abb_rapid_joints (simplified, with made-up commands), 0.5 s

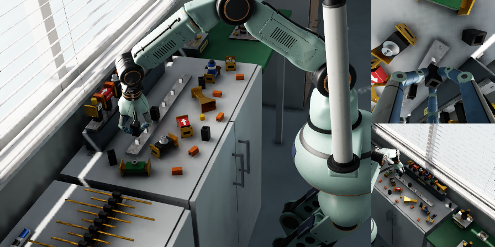R joints -25 36 81 -20 53 36, 552 203 79, 16 -16 -97, 99 2 16, 23, tips 0 -18 145, 16 9 146, -19 10 145. Torso joints 272. Base. Camera -125 1326 1002, 33 -74 -58, -93 -35 -9
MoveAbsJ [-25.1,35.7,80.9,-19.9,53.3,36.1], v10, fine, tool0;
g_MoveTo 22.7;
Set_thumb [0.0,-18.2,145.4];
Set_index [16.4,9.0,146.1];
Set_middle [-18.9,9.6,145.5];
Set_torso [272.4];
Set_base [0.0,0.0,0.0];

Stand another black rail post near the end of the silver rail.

MoveAbsJ [-24.2,35.5,82.0,-17.6,50.7,32.8], v20, fine, tool0;
g_MoveTo 8.2;
Set_thumb [0.0,-10.6,141.9];
Set_index [3.4,3.0,139.3];
Set_middle [-6.8,4.7,140.2];
Set_base [-0.1,0.1,0.0];
